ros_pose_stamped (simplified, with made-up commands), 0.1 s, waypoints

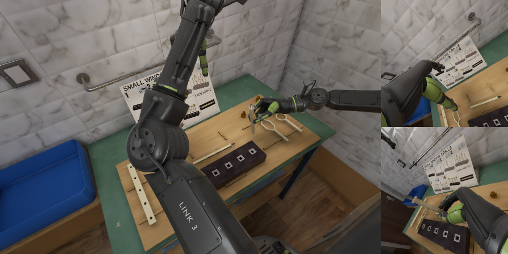R 475 -143 195, -10 95 -30, 99 7 -9, 5, tips 14 35 125, 24 53 125, 6 56 124, -10 43 56, -22 42 51. L 590 25 432, 0 0 -100, -100 0 0, 96, tips 15 12 123, 24 -105 124, 6 -106 125, -10 -40 67, -21 -39 60. Base. Camera 132 265 731, 61 -27 -74, -49 -87 -10
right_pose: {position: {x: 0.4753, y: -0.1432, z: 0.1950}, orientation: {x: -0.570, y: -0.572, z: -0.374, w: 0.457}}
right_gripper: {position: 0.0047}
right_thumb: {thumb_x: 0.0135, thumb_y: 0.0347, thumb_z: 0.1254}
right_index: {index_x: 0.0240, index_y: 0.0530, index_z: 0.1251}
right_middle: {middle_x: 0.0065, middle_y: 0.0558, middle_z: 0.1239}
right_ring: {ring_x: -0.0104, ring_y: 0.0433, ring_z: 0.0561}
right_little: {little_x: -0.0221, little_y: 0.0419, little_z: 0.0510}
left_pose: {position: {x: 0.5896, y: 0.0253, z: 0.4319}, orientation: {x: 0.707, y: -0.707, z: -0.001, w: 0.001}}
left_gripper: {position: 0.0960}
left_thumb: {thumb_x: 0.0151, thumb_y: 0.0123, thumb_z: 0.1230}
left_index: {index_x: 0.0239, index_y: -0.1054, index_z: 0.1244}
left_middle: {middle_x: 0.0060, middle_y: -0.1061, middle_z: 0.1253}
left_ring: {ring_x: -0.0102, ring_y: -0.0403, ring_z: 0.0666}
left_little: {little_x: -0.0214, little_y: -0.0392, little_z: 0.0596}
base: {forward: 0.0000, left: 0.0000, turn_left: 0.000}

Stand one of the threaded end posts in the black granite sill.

right_pose: {position: {x: 0.4525, y: -0.1381, z: 0.1894}, orientation: {x: -0.555, y: -0.518, z: -0.421, w: 0.496}}
right_gripper: {position: 0.0000}
right_thumb: {thumb_x: 0.0187, thumb_y: 0.0550, thumb_z: 0.1184}
right_index: {index_x: 0.0211, index_y: 0.0419, index_z: 0.1201}
right_middle: {middle_x: 0.0058, middle_y: 0.0485, middle_z: 0.1205}
right_ring: {ring_x: -0.0102, ring_y: 0.0432, ring_z: 0.0560}
right_little: {little_x: -0.0211, little_y: 0.0404, little_z: 0.0527}
left_pose: {position: {x: 0.5896, y: 0.0258, z: 0.4319}, orientation: {x: 0.707, y: -0.707, z: -0.001, w: 0.000}}
left_thumb: {thumb_x: 0.0150, thumb_y: 0.0120, thumb_z: 0.1231}
left_index: {index_x: 0.0226, index_y: -0.1056, index_z: 0.1243}
left_middle: {middle_x: 0.0055, middle_y: -0.1062, middle_z: 0.1253}
left_ring: {ring_x: -0.0102, ring_y: -0.0404, ring_z: 0.0664}
left_little: {little_x: -0.0208, little_y: -0.0394, little_z: 0.0594}
base: {forward: -0.0004, left: 0.0009, turn_left: 0.000}
